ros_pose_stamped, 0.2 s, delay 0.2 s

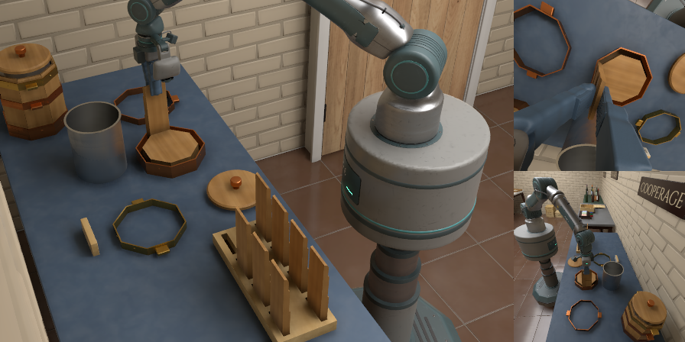R 622 -354 184, 1 1 -100, -33 94 1, 8. Base. Camera 607 1327 1247, -12 -77 -63, -99 16 -1
pose: {position: {x: 0.6221, y: -0.3536, z: 0.1841}, orientation: {x: -0.170, y: 0.985, z: 0.006, w: 0.005}}
gripper: {position: 0.0082}
base: {forward: 0.0000, left: 0.0000, turn_left: 0.000}

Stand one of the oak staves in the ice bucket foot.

pose: {position: {x: 0.6216, y: -0.3531, z: 0.1835}, orientation: {x: -0.170, y: 0.985, z: 0.006, w: 0.005}}
gripper: {position: 0.0273}
base: {forward: 0.0000, left: -0.0002, turn_left: 0.000}
